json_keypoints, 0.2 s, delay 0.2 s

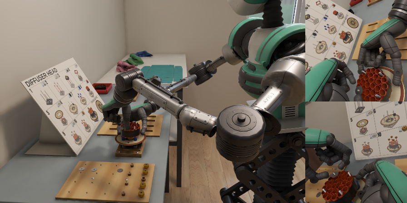R 526 92 878, 2 86 -50, 100 -2 2, 46, tips 18 5 124, 15 89 125, 6 44 74, -10 40 66, -21 39 59. L 549 136 913, -1 0 -100, -63 78 0, 12, tips 18 -28 106, 17 -66 108, 6 -43 74, -10 -39 65, -21 -38 58. Base. Camera 375 927 1296, 8 -94 -34, -100 -8 -2
{"right": {"points": [523.3, -12.0, 938.7, 492.6, 92.1, 877.7, 559.1, 91.1, 878.7], "thumb": [17.9, 4.8, 124.3], "index": [15.3, 89.0, 125.5], "middle": [6.2, 43.6, 74.0], "ring": [-9.5, 39.8, 66.1], "little": [-21.4, 39.3, 59.3]}, "left": {"points": [550.1, 136.0, 1032.6, 539.2, 148.3, 912.6, 559.3, 123.4, 912.5], "thumb": [17.6, -27.8, 106.4], "index": [17.3, -66.4, 108.0], "middle": [6.1, -43.2, 73.8], "ring": [-9.9, -39.1, 65.1], "little": [-21.5, -38.4, 58.3]}, "base": [0.0, 0.0, 0.000]}

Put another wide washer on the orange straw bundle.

{"right": {"points": [523.8, -12.2, 935.3, 493.2, 91.5, 873.8, 558.7, 90.4, 874.3], "thumb": [15.9, 5.6, 124.3], "index": [13.9, 88.8, 125.3], "middle": [6.2, 43.6, 74.1], "little": [-21.1, 39.3, 58.9]}, "left": {"points": [547.0, 190.3, 1065.5, 532.9, 197.9, 945.5, 560.4, 182.0, 945.5], "thumb": [17.7, -27.7, 106.3], "index": [17.2, -65.8, 107.8], "middle": [6.1, -43.4, 73.9], "ring": [-9.9, -40.0, 65.7], "little": [-21.5, -39.4, 59.5]}, "base": [0.1, -0.1, 0.000]}
